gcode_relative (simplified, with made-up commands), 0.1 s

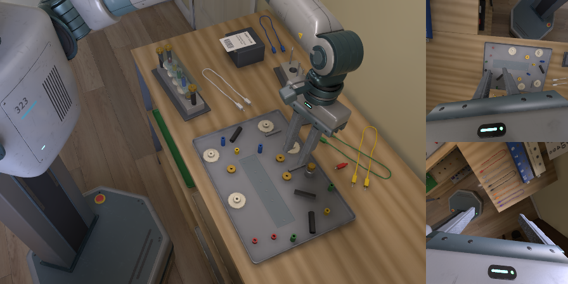R 332 -502 1227, 0 0 -100, 0 -100 0, 128. L 677 59 1084, -10 -13 -99, -79 61 0, 32. Base. Camera 643 -458 1789, -17 57 -80, 97 26 -2

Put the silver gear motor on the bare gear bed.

T2 G91 G1 X2.0 Y7.0 Z-10.2 A-0.7 B0.5 C4.3 S32.4
